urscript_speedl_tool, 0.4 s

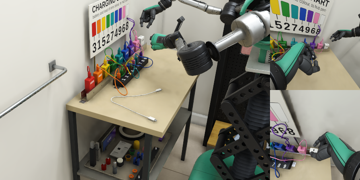R 79 586 1762, -28 82 -50, -84 5 54, 12, tips 15 27 125, 15 66 126, 7 43 74, -10 40 66, -22 39 60. L 155 591 1507, 23 59 78, 93 10 -34, 12, tips 17 -28 106, 18 -66 108, 6 -43 74, -10 -40 66, -21 -39 60. Base. Camera 744, 2 50 87, 100 -4 0

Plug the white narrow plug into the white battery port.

speedl(in_tool([0.000, 0.000, 0.000, 0.00, 0.00, 0.00]), a=5) # right
rq_move(224) # right
set_thumb([0.000, 0.000, 0.000]) # right
set_index([0.000, 0.000, 0.000]) # right
set_middle([0.000, 0.000, 0.000]) # right
set_ring([0.000, 0.000, 0.000]) # right
set_little([0.000, 0.000, 0.000]) # right
speedl(in_tool([-0.091, 0.055, -0.082, -0.16, -0.65, 0.22]), a=5) # left
rq_move(223) # left
set_thumb([0.000, 0.000, 0.000]) # left
set_index([0.000, 0.000, 0.000]) # left
set_middle([0.000, 0.000, 0.000]) # left
set_ring([0.000, 0.000, 0.000]) # left
set_little([0.000, 0.000, 0.000]) # left
set_base([0.000, 0.000, 0.000])
